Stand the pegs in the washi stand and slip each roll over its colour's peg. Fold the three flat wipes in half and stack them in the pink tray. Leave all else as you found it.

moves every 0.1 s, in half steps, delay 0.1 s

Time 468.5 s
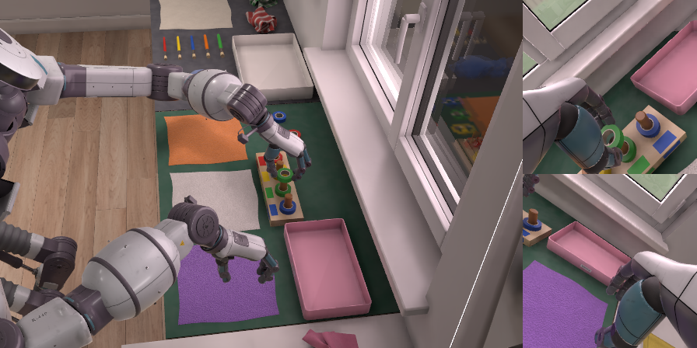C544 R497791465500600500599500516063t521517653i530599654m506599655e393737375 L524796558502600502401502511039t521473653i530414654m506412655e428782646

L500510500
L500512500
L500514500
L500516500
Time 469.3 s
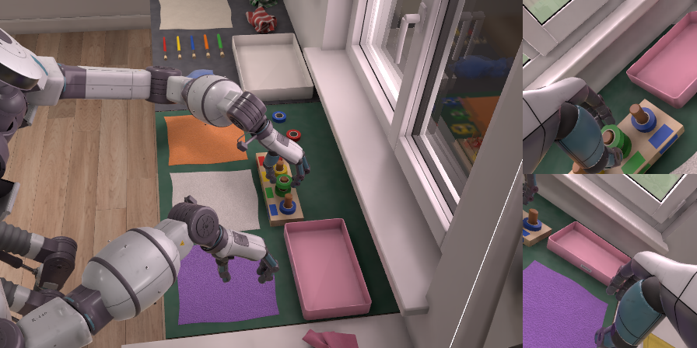C544 R497791465500600500599500516063t521517653i530599654m506599655e393737375 L524803558502600502401502511039t521473653i530414654m506412655e427786646

L500518500
L500514500e496502505
L500510500e496500505
L500506500e497500503
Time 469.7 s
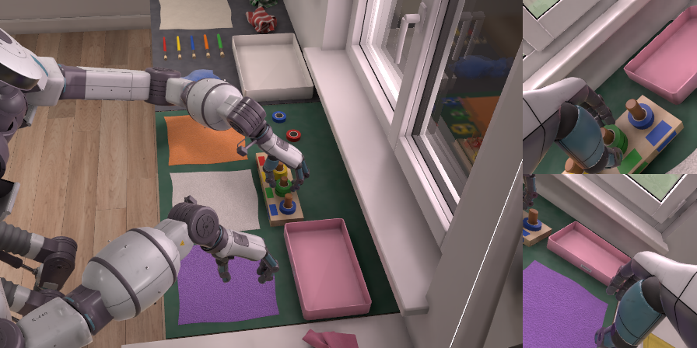C544 R497791465500600500599500516063t521517653i530599654m506599655e393737375 L524806558502600502401502511039t521473653i530414654m506412655e426787646

hold
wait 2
Lt501493499i500505499m500503499
Lt501500500i500501500m500501500
Lt500501500i500499500m500499500
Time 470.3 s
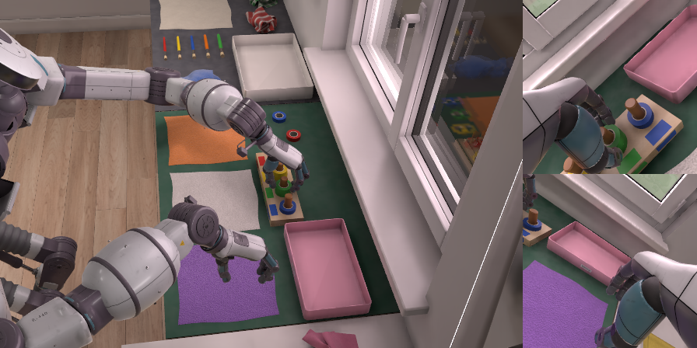C544 R497791465500600500599500516063t521517653i530599654m506599655e393736375 L524807558502600502401502511040t522473653i530414655m506412655e426787646

hold
Lt499500500i500499500m500498500
Lt500501500i500499500
Lt500505500i500494500m500495500
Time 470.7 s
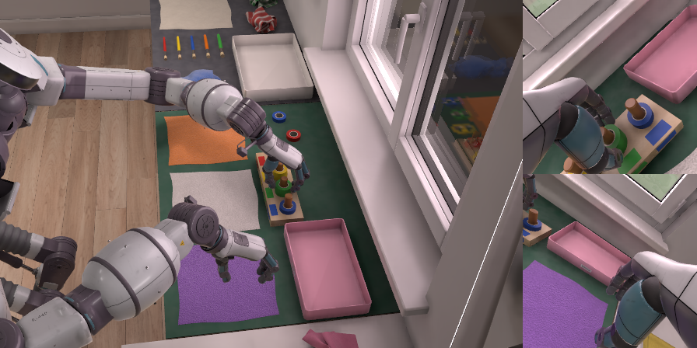C544 R497791465500600500599500516063t521517653i530599654m506599655e393736375 L524807558502600502401502511044t521475653i530412655m506410655e426787646

Lt500508500i500490500m500492500
Lt500508500i500491500m500492500
Lt500504500
hold
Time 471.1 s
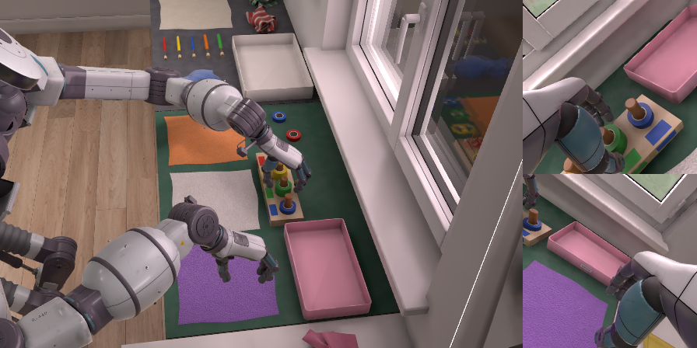C544 R497791465500600500599500516063t521517653i530599654m506599655e393736375 L524807558502600502401502511061t521483653i530402655m506401655e426787646

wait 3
L500490500
L500478500
L500464500
L499452502
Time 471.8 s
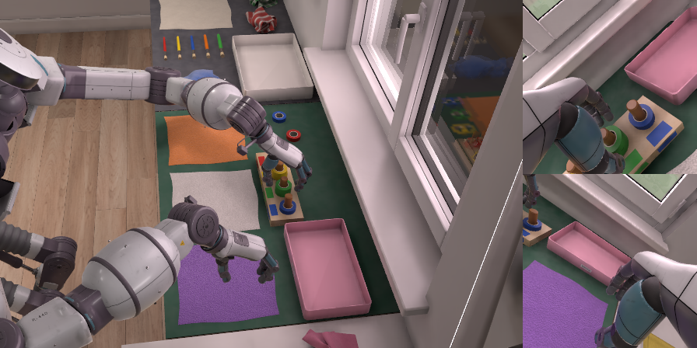C544 R497791465500600500599500516063t521517653i530599654m506599655e393736375 L524804558502600502401502511062t521483653i530401655m506401655e427785646

L501440511500502500500
L502440528500506500500
L504462554500514500500e484476539
L508486576500520500500e468486555
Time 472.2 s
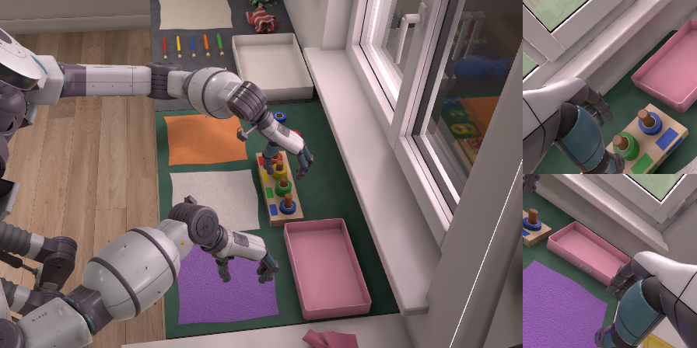C544 R497791464500600500599500516063t521517653i530599654m506599655e393736375 L524792562502600502401502515062t521483653i530401655m506401655e426779650

L509500586498522501500e464492556
L508502588498524501500
L507502586499524502500
L507500586499524502500
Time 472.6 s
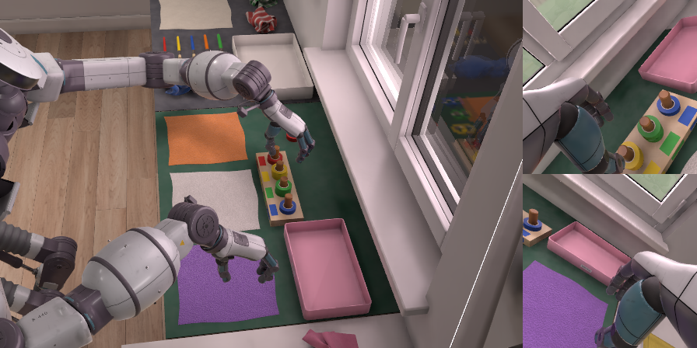C544 R497791465500600500599500516063t521517653i530599654m506599655e393736375 L526792580502600501405502532062t521483653i530401655m506401655e419778661

L508500584498522501500
L507500586498522501500
L507504586499522502500e474488532
L508502584500522500500
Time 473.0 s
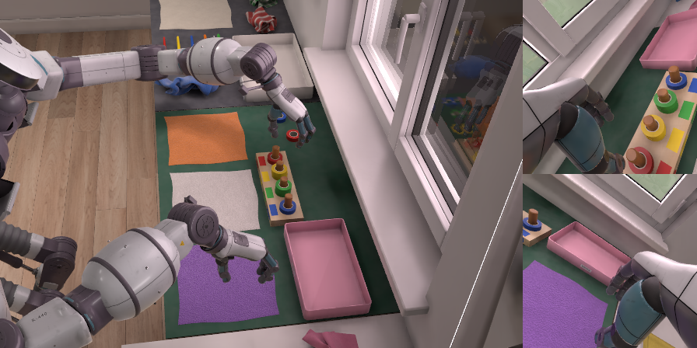C544 R497790465500600500599500516063t521517653i530599654m506599655e393736375 L527792598501600500412501548062t521483653i530401655m506401655e412777668

L508500584500524500500
L508504584499524502500
L510512583499522502500
L513524575499520502500
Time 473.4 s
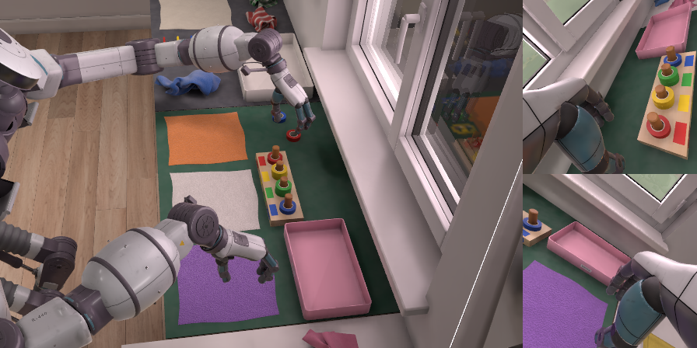C544 R497790465500600500599500516063t521517653i530599654m506599655e393736375 L529792616501600500422501562062t521483653i530401655m506401655e409775672

L517542562500516500500
L519556546500512500500
L519560527502508501500
L514552515502504501500e504510493
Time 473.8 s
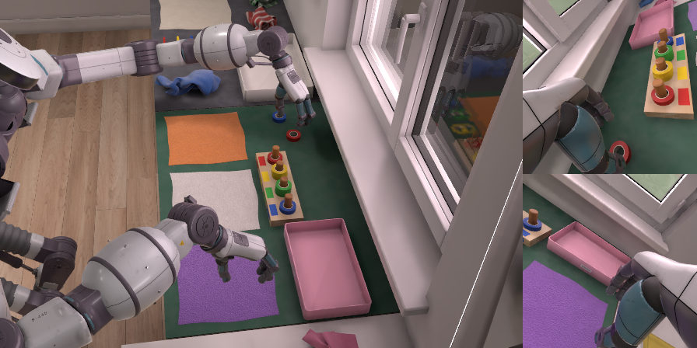C544 R497790465500600500599500516063t521517653i530599654m506599655e393736375 L533802629501600499429501571062t521483653i530401655m506401655e410778670

L508540507
L503526505
L502512501501500498500
L500504500
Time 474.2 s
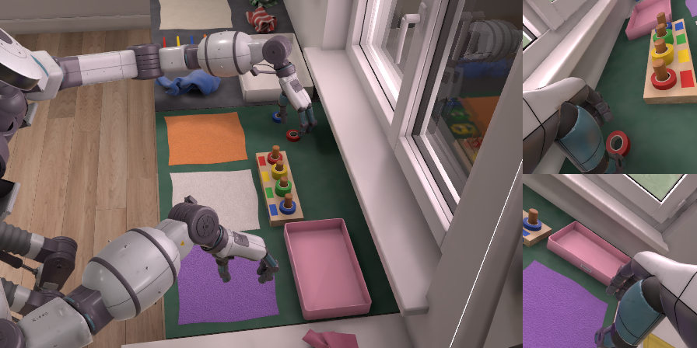C544 R497790465500600500599500516063t521517653i530599654m506599655e393737375 L534809630500600500430500572062t521483653i530401655m506401655e410780669

hold
hold
L502506499
L504514499
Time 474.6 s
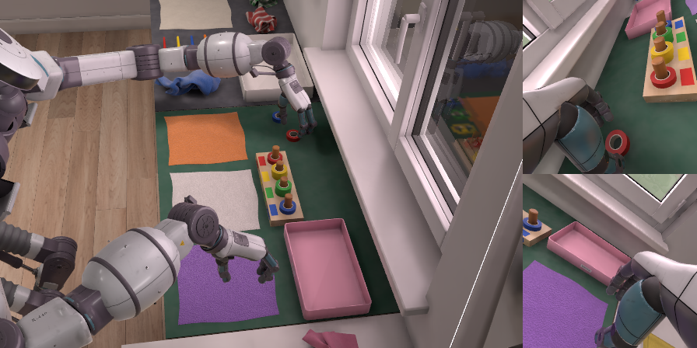C544 R497790465500600500599500516063t521517653i530599654m506599655e393737375 L534810630501600500430501572062t521483653i530401655m506401655e410780669

L504520499
L502520499
L501518498
L500518500
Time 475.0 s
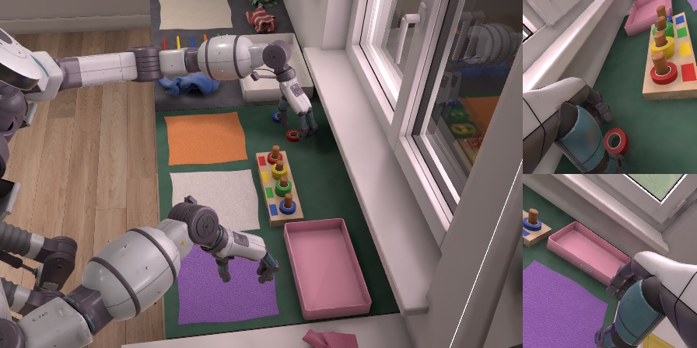C544 R497791465500600500599500516063t521517653i530599654m506599655e393737375 L535814630501600500430501572062t521483653i530401655m506401655e410781669

L500518500
L500516500
L500510500
hold
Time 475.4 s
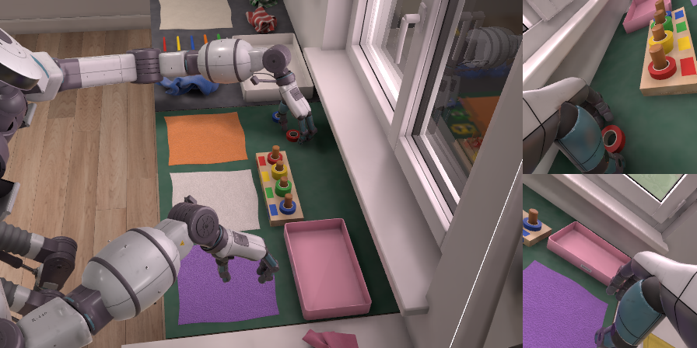C544 R497791465500600500599500516063t521517653i530599654m506599655e393737375 L535817630501600500430501572062t521483653i530401655m506401655e410783668

hold
Lt500496500i500502500m500502500
Lt500493500i500505500m500505500
Lm500505500
Lt500496500i500505500m500505500
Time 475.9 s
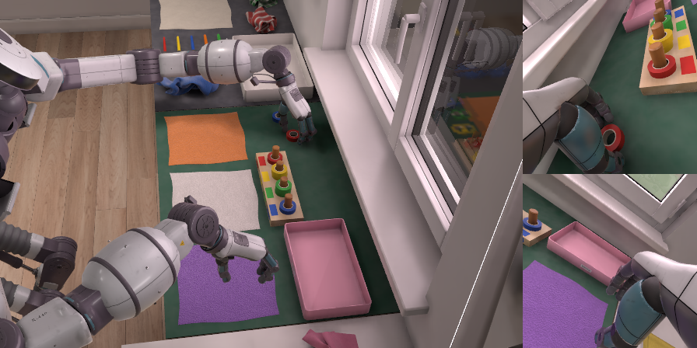C544 R497791465500600500599500516063t521517653i530599654m506599655e393737375 L535817630501600500430501572052t521478653i530405655m506405655e410783668

Lt500496500i500505500m500505500
Li500505500m500505500
Lt500496500i500505500m500505500
Lt500496500i500505500m500505500
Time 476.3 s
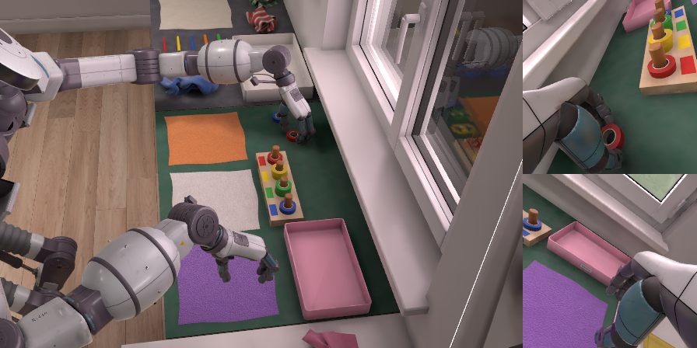C544 R497791465500600500599500516063t521517653i530599654m506599655e393737375 L535817630501600500430501572043t521475653i530411655m506411655e410783668

Lt500501500i499500500m500506500
Lt500497499i500502499m500501499
Lt500491499i500506499m500501499
Lt501488498i500507499m500501499
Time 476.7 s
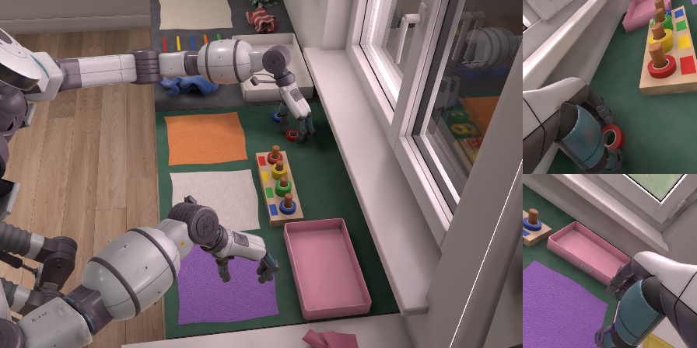C544 R497791465500600500599500516063t521517653i530599654m506599655e393737375 L535817630501600500430501572041t521474653i530412655m505413655e410783668

Lt501488498i500507499m500503499
Lt501488498i500508498m500504499
hold
Li499508498
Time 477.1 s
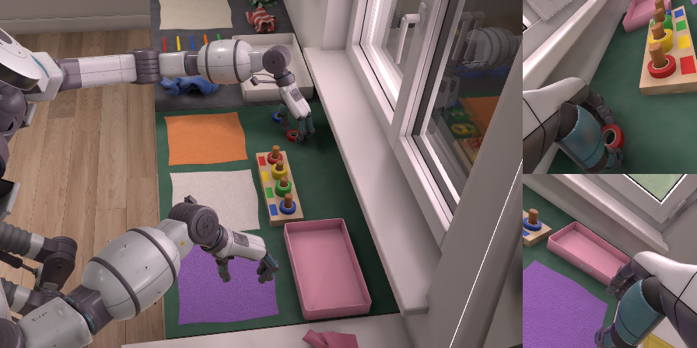C544 R497791465500600500599500516063t521517653i530599654m506599655e393737375 L535817630501600500430501572039t522473653i531413654m505413654e410783668

Lm501504499
L500498500
L500490500
L501478498
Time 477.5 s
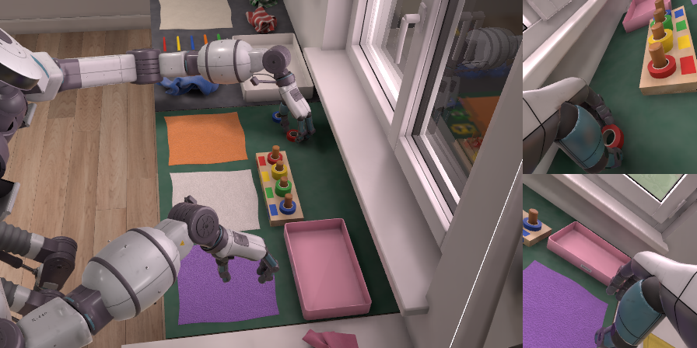C544 R497791465500600500599500516063t521517653i530599654m506599655e393737375 L535817630501600500430501572039t522473653i530413654m506413655e410783668

L501464498
L499452498499500502500
L494438492499496502500e506470508
L489428480499490502500
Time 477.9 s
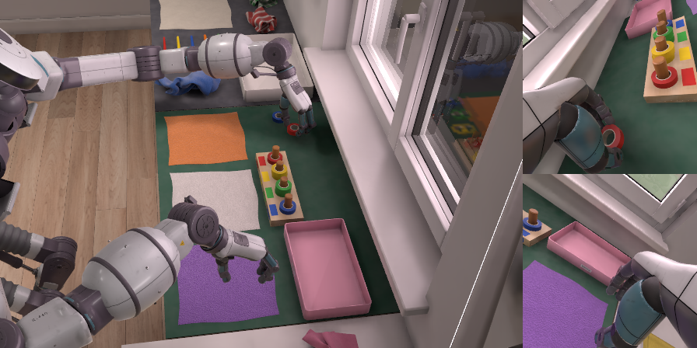C544 R497791465500600500599500516063t521517653i530599654m506599655e393737375 L535807629500600500430500571039t522473653i530413654m506414654e411778669

L481428467499484502500
L474438454501476502500t501487498
L472456448502472501500t501486497i500508498
L475472444500470500500
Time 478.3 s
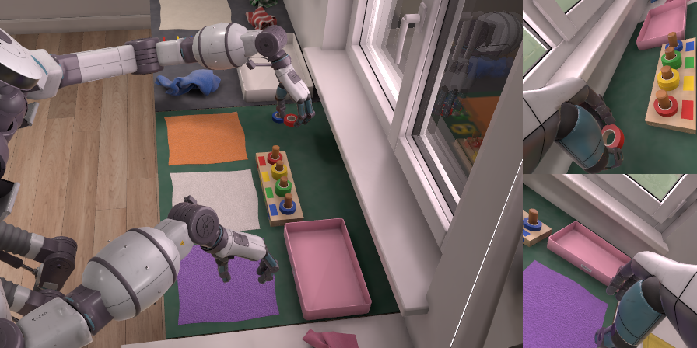C544 R497790465500600500599500516063t521517653i530599654m506599655e393737375 L530793620500600501419499558039t522473653i530413654m506413655e409775672

L476488442498468499500
L476494440498466499500
L477498439500466500500
L478496437501468498500e506500494
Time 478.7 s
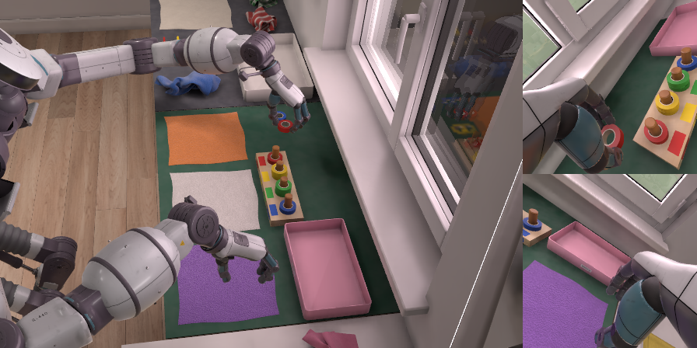C544 R497791465500600500599500516063t521517653i530599654m506599655e393737375 L524792607500600500407500536039t522473653i530413654m506413655e408776673

L479496439501468498500
L480496444500470500500
L483502453500476500500
L488508465500482500500
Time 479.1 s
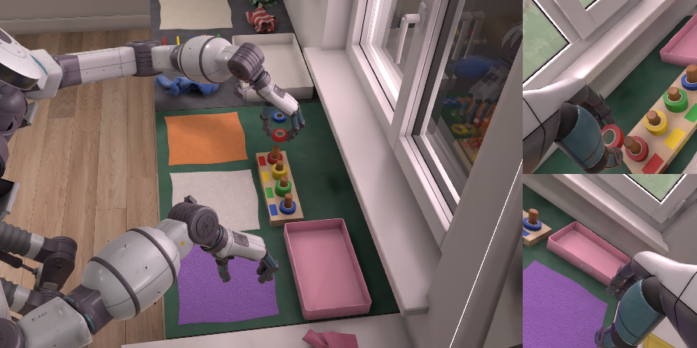C544 R497791465500600500599500516063t521517653i530599654m506599655e393736375 L520791595501600500401501516039t522473653i530413654m506413655e411777670

L493516481502490501500
L498518493
L498514499
hold
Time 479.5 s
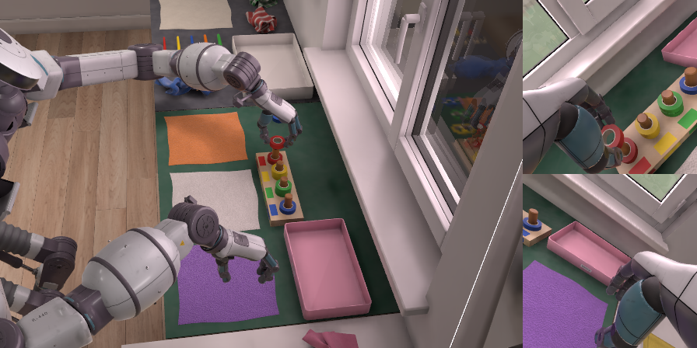C544 R497791465500600500599500516063t521517653i530599654m506599655e393736375 L519795593501600501401500511039t522473653i530413654m506413655e411779669

L500500500
hold
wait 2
L498504499501498498500
L496510501
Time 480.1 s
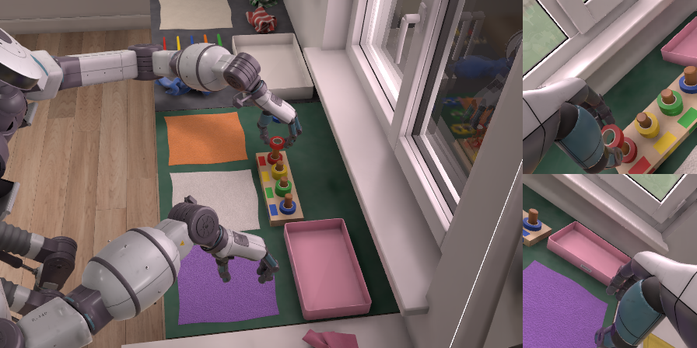C544 R497791465500600500599500516063t521517653i530599654m506599655e393736375 L519795593501600501401501511039t522473653i530413654m506413655e411779669

L496512501502500499500
L498512499502500499500
L498514499
L500514500
